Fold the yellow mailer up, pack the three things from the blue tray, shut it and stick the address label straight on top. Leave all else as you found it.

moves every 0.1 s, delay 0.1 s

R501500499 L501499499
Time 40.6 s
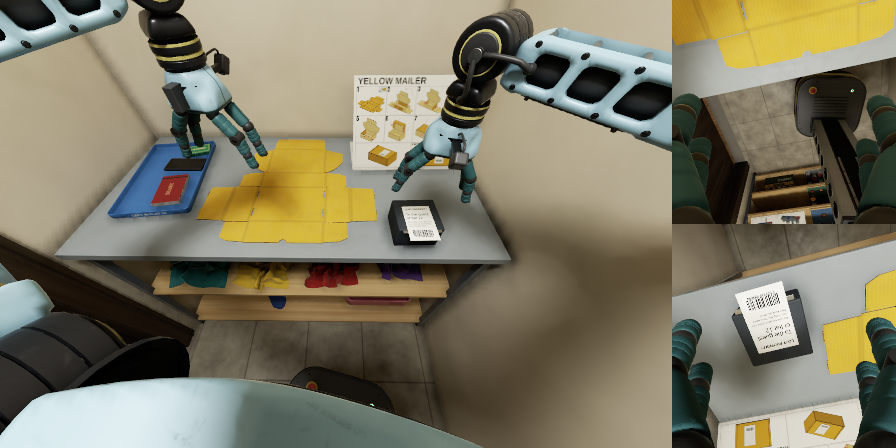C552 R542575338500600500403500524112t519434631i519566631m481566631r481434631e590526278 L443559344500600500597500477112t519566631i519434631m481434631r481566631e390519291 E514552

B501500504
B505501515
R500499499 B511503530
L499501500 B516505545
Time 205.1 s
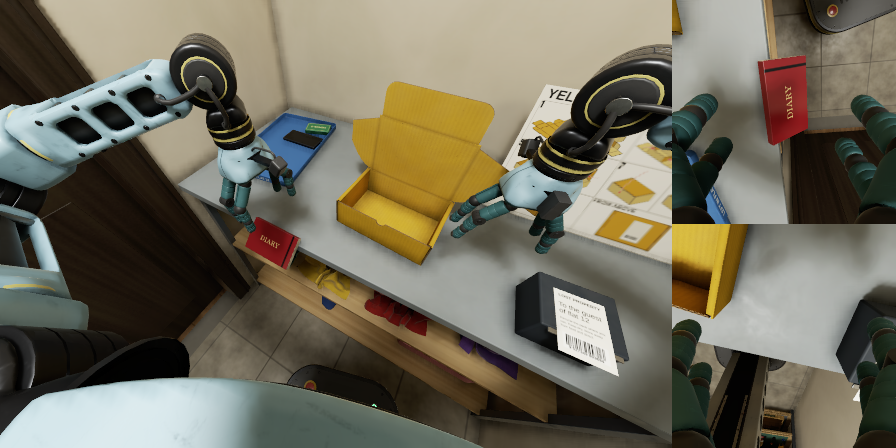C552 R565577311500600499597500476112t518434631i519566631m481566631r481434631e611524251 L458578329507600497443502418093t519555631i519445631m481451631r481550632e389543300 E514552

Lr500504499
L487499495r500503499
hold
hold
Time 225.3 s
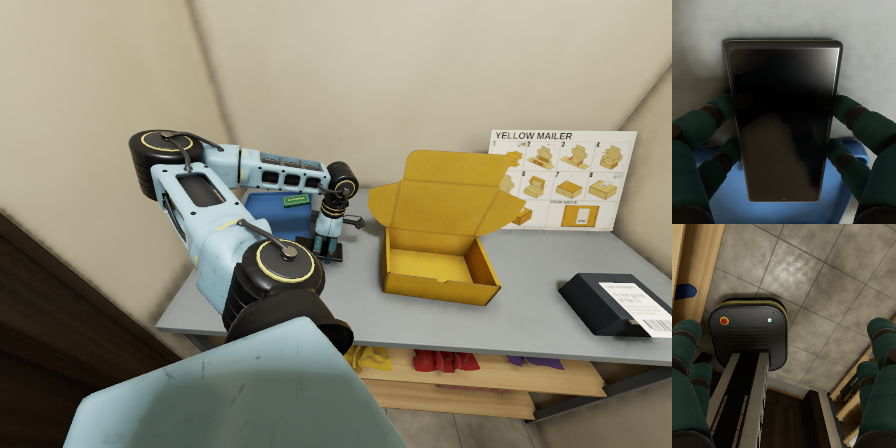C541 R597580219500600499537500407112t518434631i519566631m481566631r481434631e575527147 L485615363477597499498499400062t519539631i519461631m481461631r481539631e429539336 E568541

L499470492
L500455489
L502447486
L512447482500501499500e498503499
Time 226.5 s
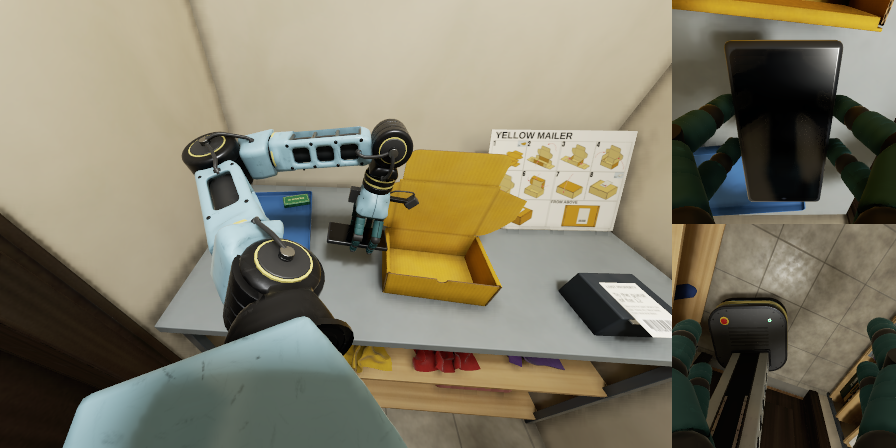C541 R597580219500600499537500407112t518434631i519566631m481566631r481434631e575527146 L515589348486599500492499400062t519539631i519461631m481461631r481539631e447546350 E568541

L570499491499504493500
L571499492500504492500
L571499493500504492500
L570501493500504493500e567522505
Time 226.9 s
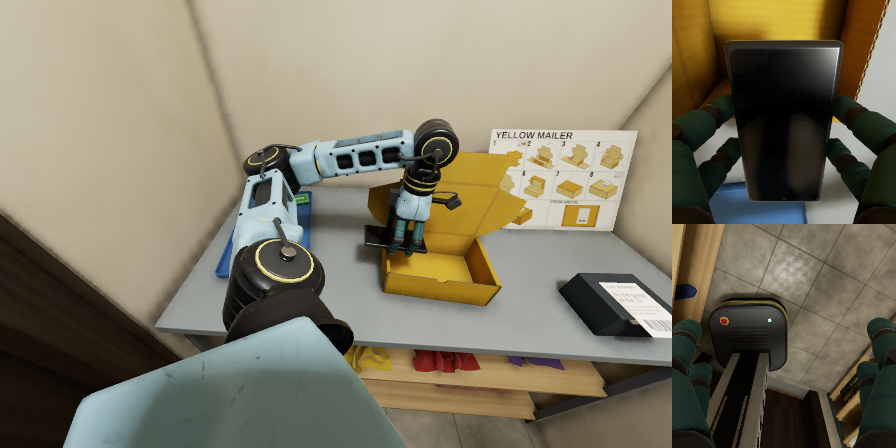C541 R597580219500600499537500407112t518434631i519566631m481566631r481434631e575527146 L537589346493600500488499401062t519539631i519461631m481461631r481539631e468556357 E568541

L566505493500504493500e561518500
L553518494e543514498
L537531496501502495500
L520542497
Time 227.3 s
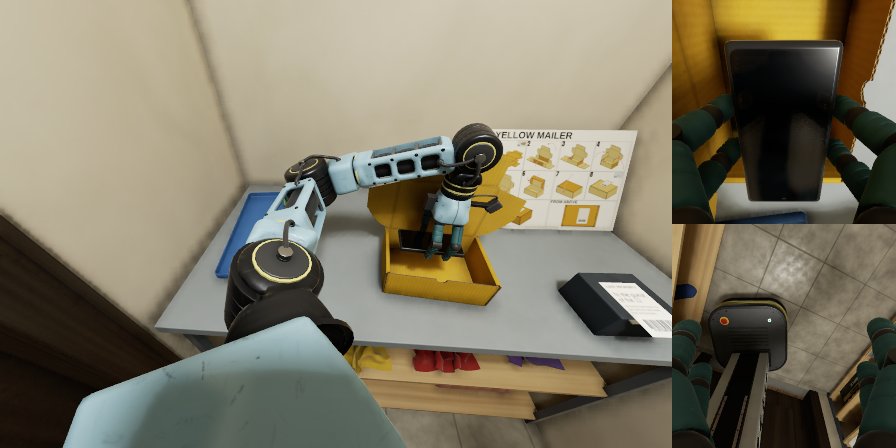C541 R597580219500600499537500407112t518434631i519566631m481566631r481434631e574527146 L554593344498600499485499401062t519539631i519461631m481461631r481539631e483561357 E568541

L509548498501501498500
L503549499
L500547499
L499538499
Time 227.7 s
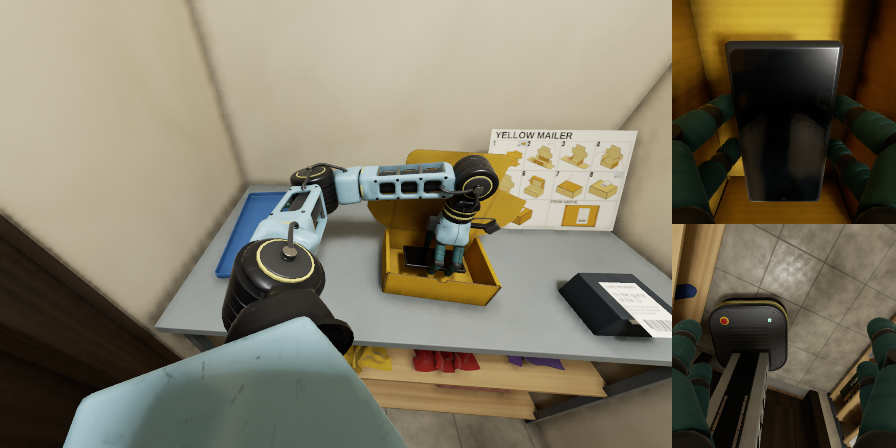C541 R597580219500600499537500407112t518434631i519566631m481566631r481434631e575527146 L557608344499600500484500401062t519539631i519461631m481461631r481539631e483564356 E568541

L499528499
L499516499
L499509499
hold
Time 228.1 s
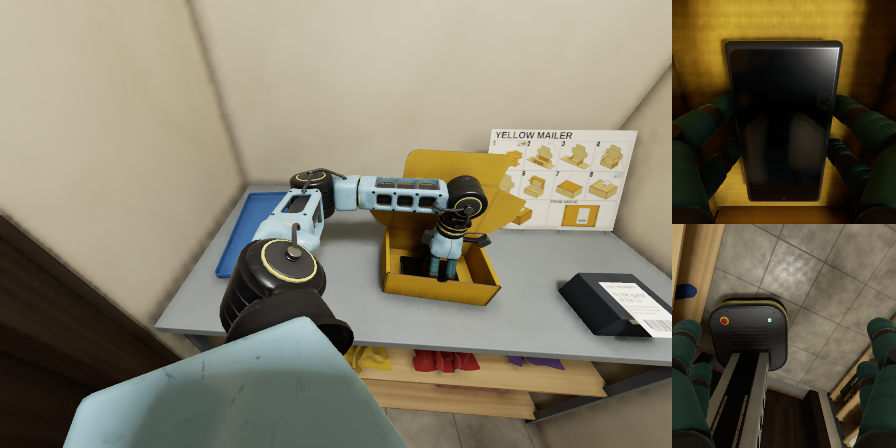C541 R597580219500600499537500407112t518434631i519566631m481566631r481434631e575527146 L557615344499600500484500401062t519539631i519461631m481461631r481539631e482566356 E568541

L499502499
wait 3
Lt500487498i500520497m500520497r500481497
Lt500501500i500501500m500501500r500501500
Lt500502500i500498500m500498500r500502500
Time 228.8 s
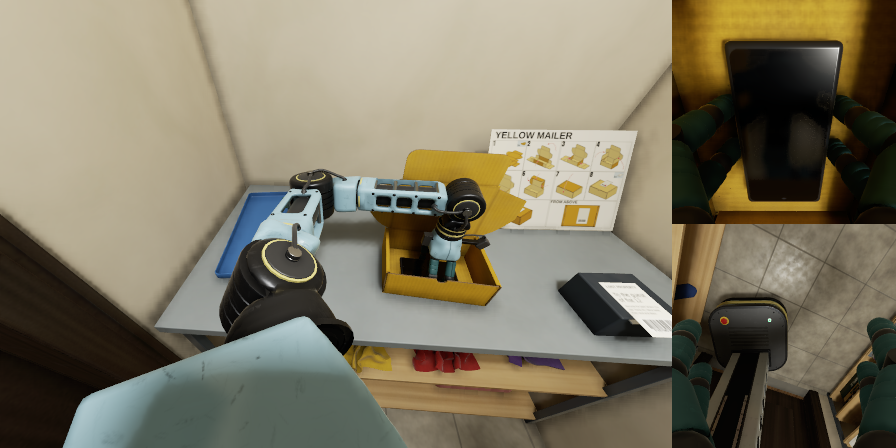C541 R597580219500600499537500407112t518434631i519566631m481566631r481434631e575527146 L557616344500600500484500401062t519539631i519461631m481461631r481539631e482566356 E568541

Lt500504500i500496500m500496500r500504500
Lt500508500i500491500m500491500r500508500
Lt500508500
Lt500504500i500495500m500495500r500504500
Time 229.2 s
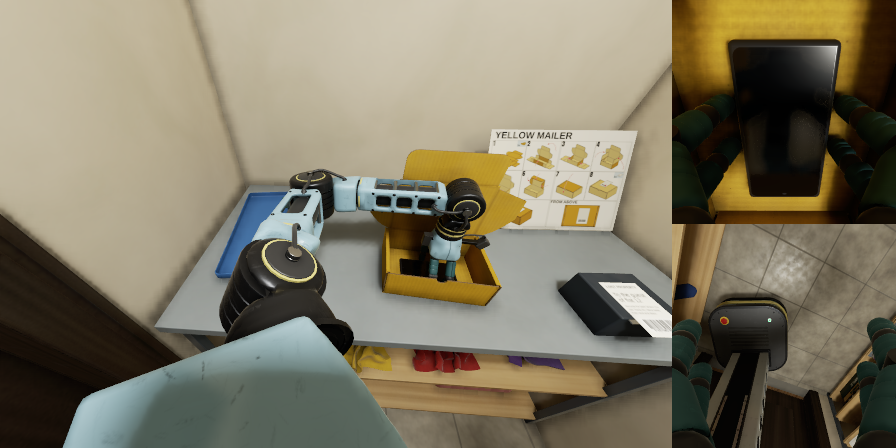C541 R597580219500600499537500407112t518434631i519566631m481566631r481434631e575527146 L557616344500600500484500401076t519546631i519454631m481455631r481546631e482566356 E568541

Li500499500
L499492499
L499479499
L499466500
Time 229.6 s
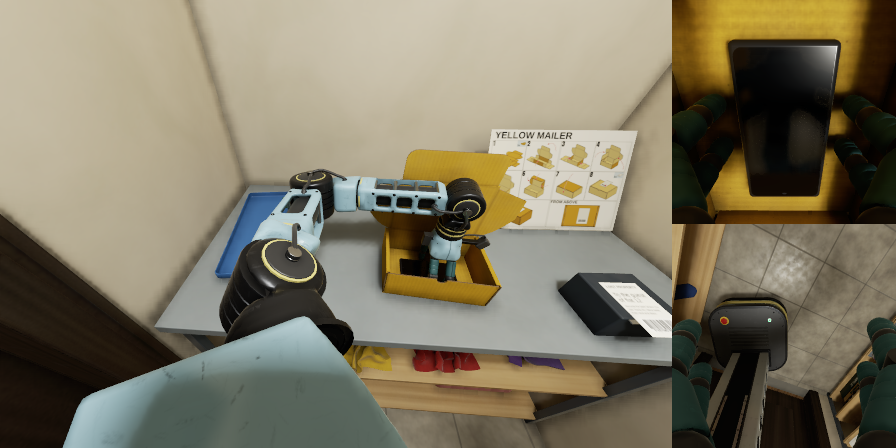C541 R597580219500600499537500407112t518434631i519566631m481566631r481434631e575527146 L557616344500600500484500401081t519548631i519452631m481452631r481548631e482566356 E568541

L500458500
L500455500
L500454499
L499461499
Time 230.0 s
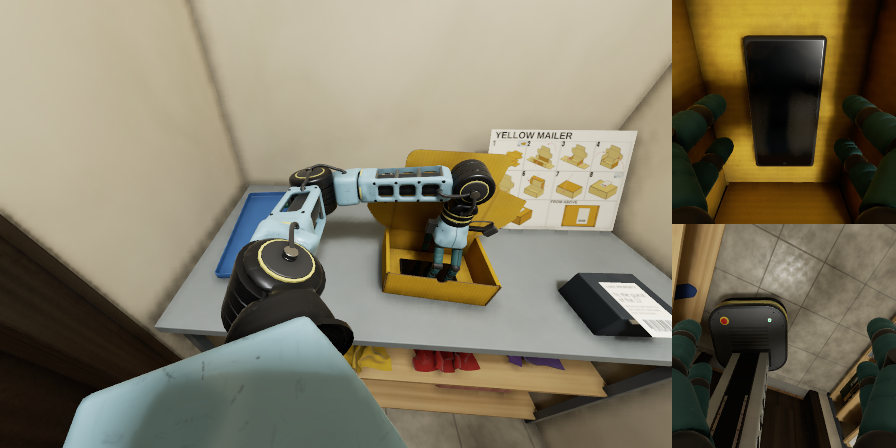C541 R597580219500600499537500407112t518434631i519566631m481566631r481434631e575527146 L557603344500600500484500401081t519548631i519452631m481452631r481548631e483563357 E568541

hold
L499487499
hold
hold
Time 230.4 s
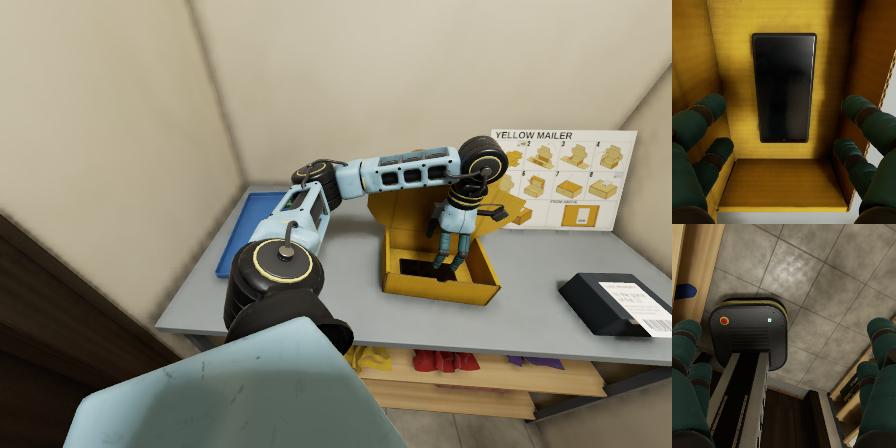C541 R597580219500600499537500407112t518434631i519566631m481566631r481434631e575527146 L557595344500600500484500401081t519548631i519452631m481452631r481548631e485562357 E568541

hold
hold
L484494499500499500500t500495500i500505500m500505500r500495500
L467488499500497500500
L445481500500495500500t500498500i500501500m500501500r500499500
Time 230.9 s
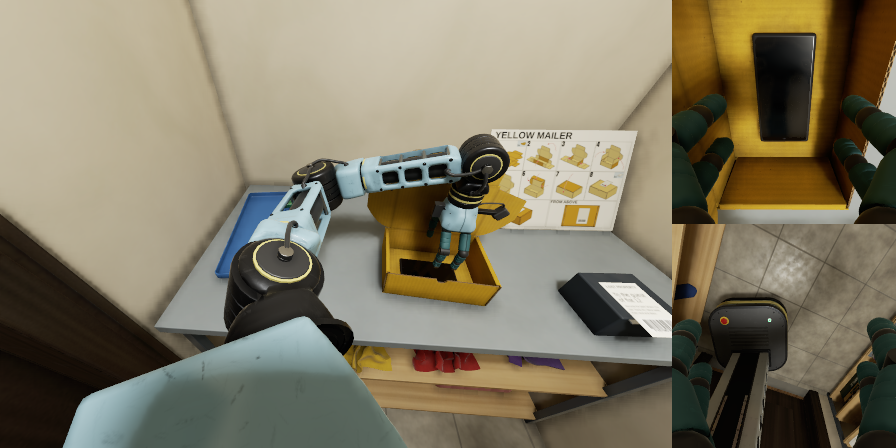C541 R597580219500600499537500407112t518434631i519566631m481566631r481434631e575527146 L556595344500600500484500401078t519547631i519453631m481453631r481547631e484561357 E568541

L429476500500494500500t500492500i500511500m500510500r500489500
L418472500500493500500t500499500i500501500m500501500r500499500
L412470500500493501500i500501500
L410471504499492502500i500497500m500498500r500503500e409461464
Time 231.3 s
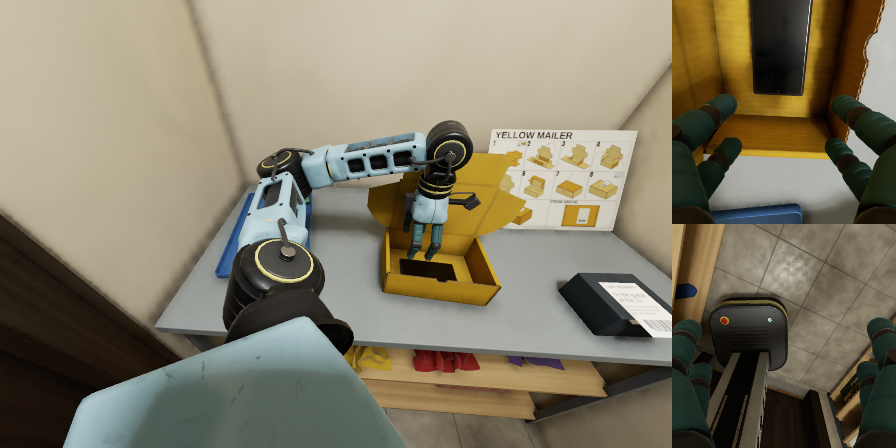C541 R597580219499600499537500407112t518434631i519566631m481566631r481434631e575527146 L538588345501600501489501401065t519541631i519460631m481459631r481540631e465554356 E568541

L410474510498492502500m500499500e411467451
L412481522498491502500e419476443
L416488534499491501500e431486441
L424497549500491500500
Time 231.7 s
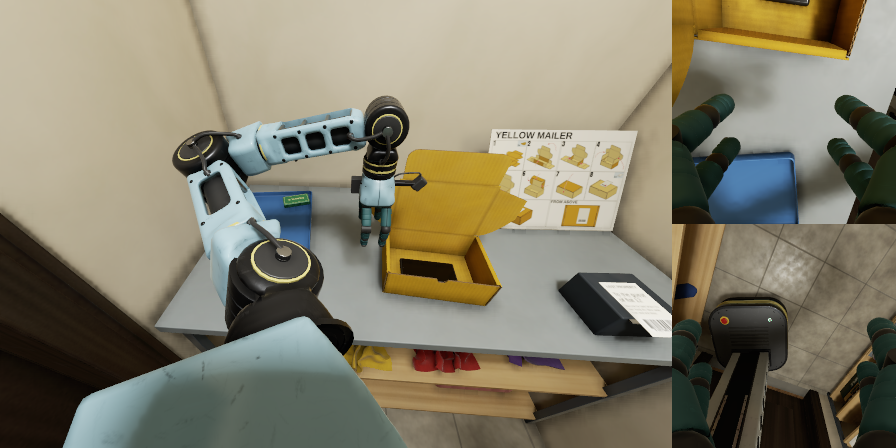C541 R597580219499600499537500407112t518434631i519566631m481566631r481434631e575527147 L511580348500600500497501400070t519543631i519457631m481457631r481543631e437543344 E568541

L432504560500491500500
L440511569500491501500
L445516575500492501500
L448518578501492501500
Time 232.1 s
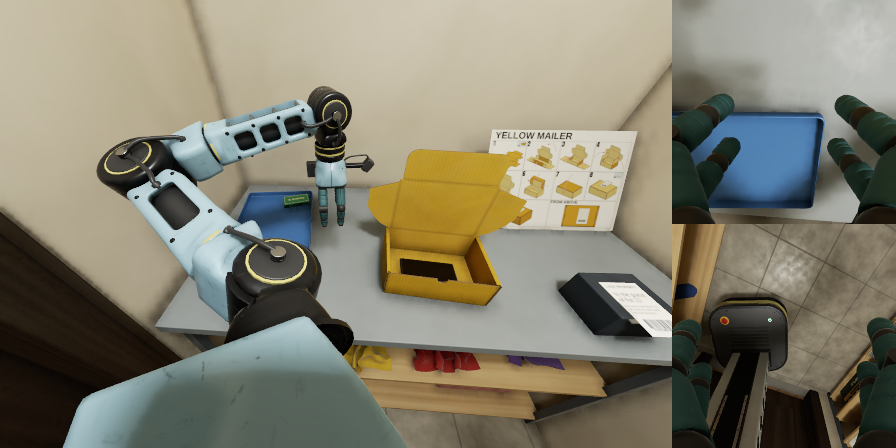C541 R598580220499600500537500407112t518434631i519566631m481566631r481434631e575527147 L490580365501600499507499400070t519543631i519457631m481457631r481543631e424541330 E568541

L449519580501492501500e508503511
L449519580502492501500e515505520
L450520580502492502500e520507524
L450520580502492502500e527507529
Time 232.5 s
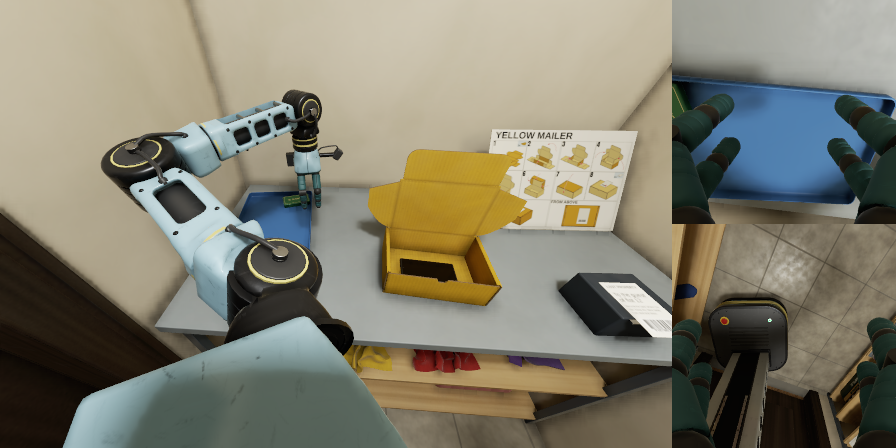C541 R597580219500600500537500407112t518434631i519566631m481566631r481434631e575527147 L475586389501600498515498401070t519543631i519457631m481457631r481543631e425541332 E568541

L452522578502492501500e534510533
L457529569502493501500e537514533
L464537556
L475545536503497502500
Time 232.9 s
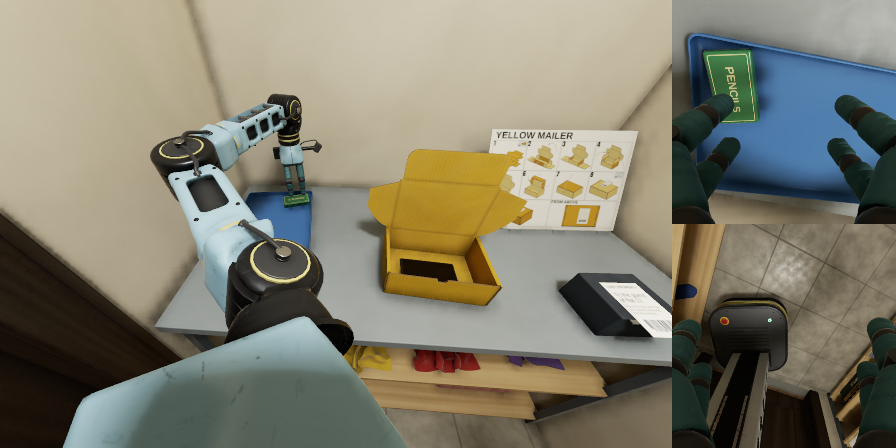C541 R597580219500600500537500407112t518434631i519566631m481566631r481434631e575527146 L460594416502600498524497403070t519543631i519457631m481457631r481543631e438545345 E568541

L486545520503498502500
L493534508
hold
hold
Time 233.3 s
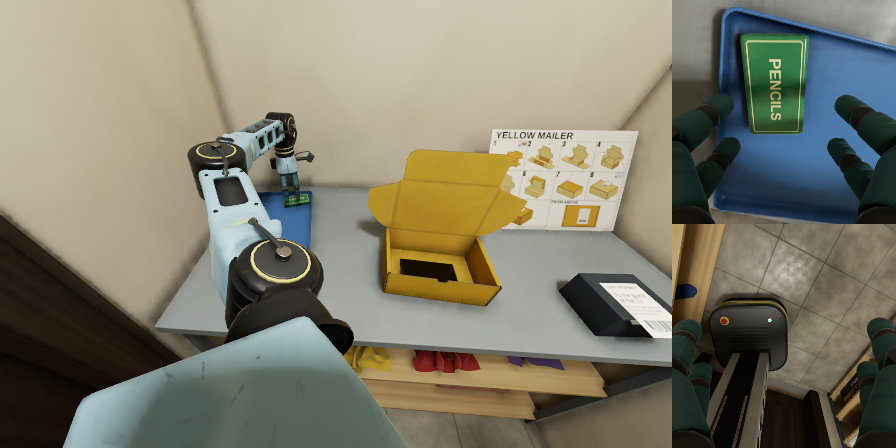C541 R597580219500600499537500407112t518434631i519566631m481566631r481434631e575527146 L455607423500600499526499403070t519543631i519457631m481457631r481543631e442548347 E568541

L499502499
hold
hold
L499504498
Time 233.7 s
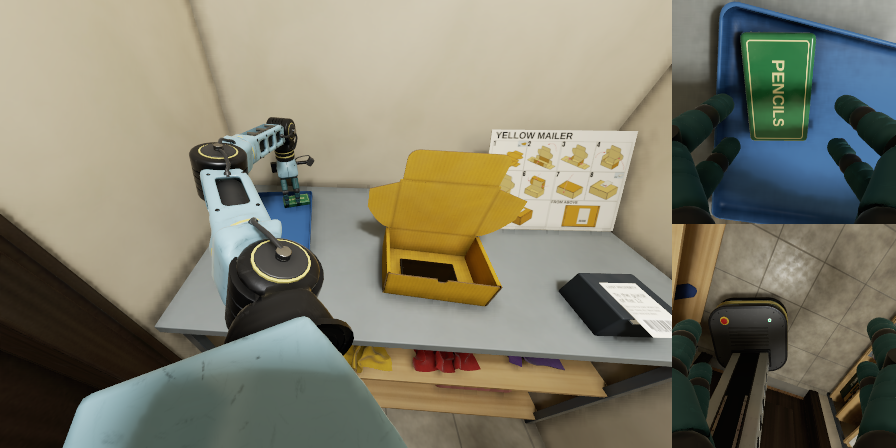C541 R597580219500600499537500407112t518434631i519566631m481566631r481434631e575527146 L455608423500600500526500404070t519543631i519457631m481457631r481543631e442548347 E568541

L499509497
L499514497500499500500
L499515497
L500513498
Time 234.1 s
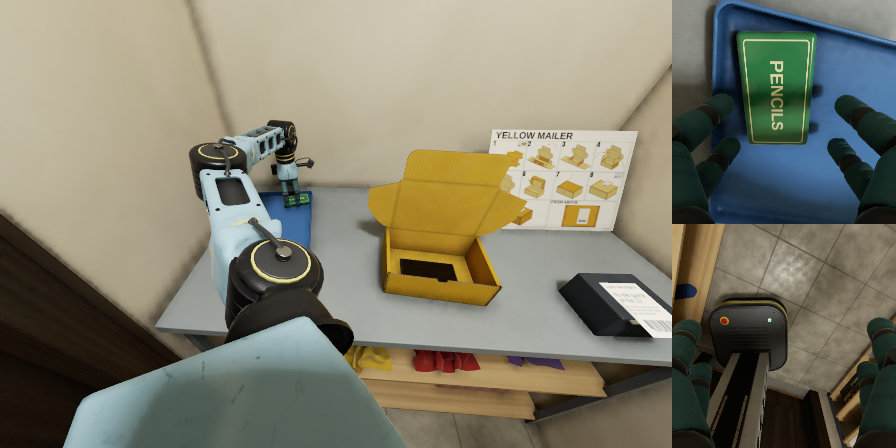C541 R597580219500600499537500407112t518434631i519566631m481566631r481434631e575527146 L455611422500600500526500404070t519543631i519457631m481457631r481543631e441548347 E568541

L500509498
L501506497
L501504495
L501503494
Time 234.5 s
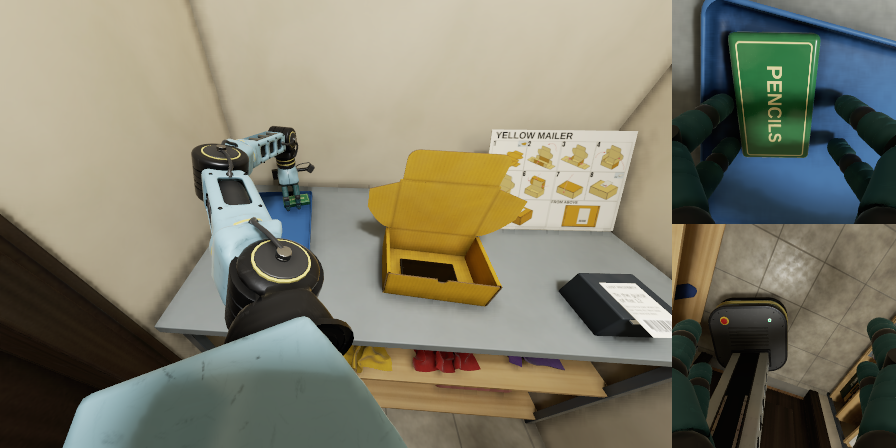C541 R597580219500600499537500407112t518434631i519566631m481566631r481434631e575527146 L455615422500600500527500404070t519543631i519457631m481457631r481543631e442549347 E568541

L501503493
L500502494
L500501495
hold
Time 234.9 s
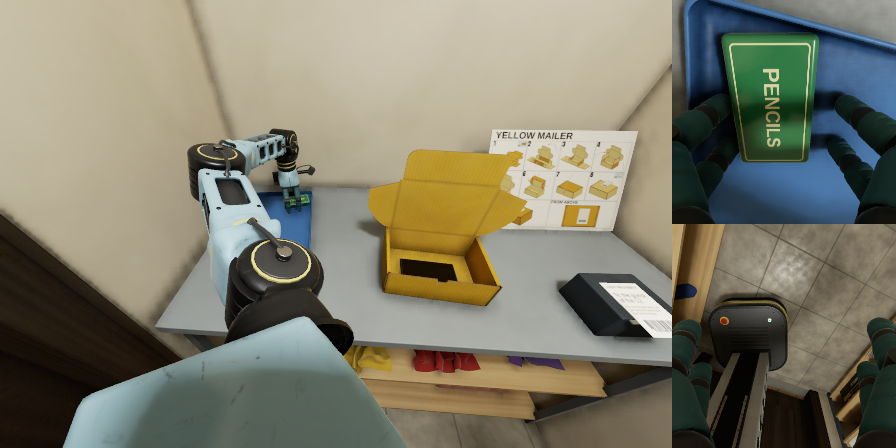C541 R597580219500600499537500407112t518434631i519566631m481566631r481434631e575527146 L455616421500600500527500404070t519543631i519457631m481457631r481543631e440548346 E568541

hold
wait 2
L501499501t500494501i500505500m500505500r500495500
L503499503
L504499505t500495500r500495500
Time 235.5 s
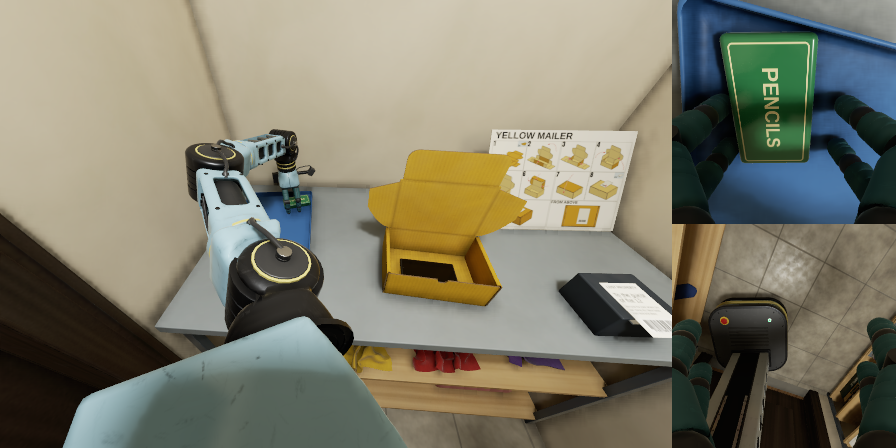C541 R597580219500600499537500407112t518434631i519566631m481566631r481434631e575527146 L456616420500600500527500404066t519540631i519458631m481459631r481541631e440548347 E568541

L503500505t500495500i500505500m500505500r500495500
L502500505t500495500i500505500m500505500r500495500
L500500503t500495500i500505500m500505500r500495500
Lt500495500i500505500m500505500r500495500
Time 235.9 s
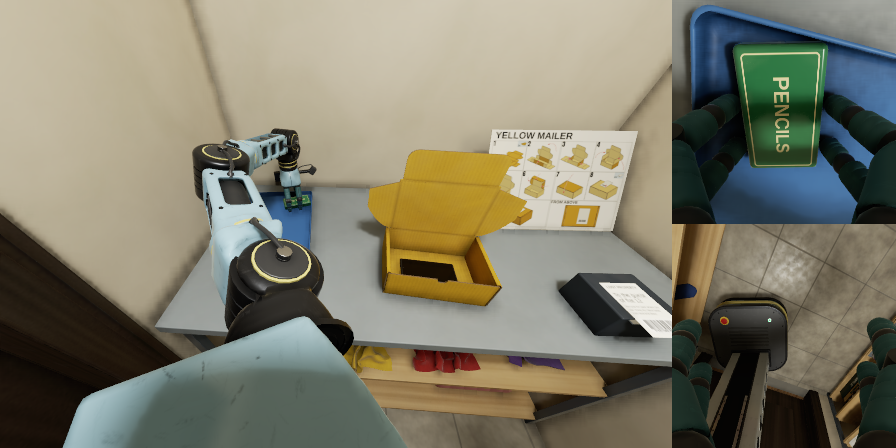C541 R597580219500600499537500407112t518434631i519566631m481566631r481434631e575527146 L457616422500600500527500404056t519535631i519463631m481464631r481536631e442549348 E568541

Lt500495500i500505500m500505500r500499500
Lt500495499i500508499m500508499r500492499
Lt500486497i500522495m500522495r500478495
Lt500477493i500535489m500534488r500465488
Lt500476493i500537487m500537487r500464487
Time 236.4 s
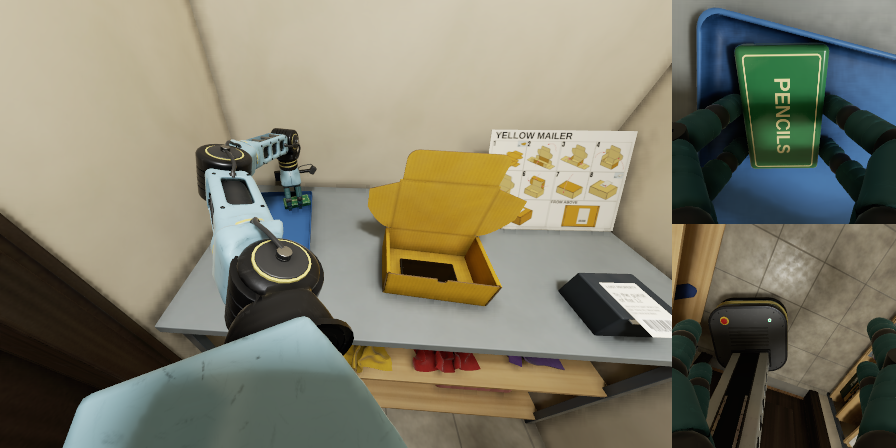C541 R597580219500600499537500407112t518434631i519566631m481566631r481434631e575527146 L457616423500600500527500404049t519531631i519466631m481467631r481532631e443549348 E568541

hold
hold
L500484499
L500468498
L503451494500501500500
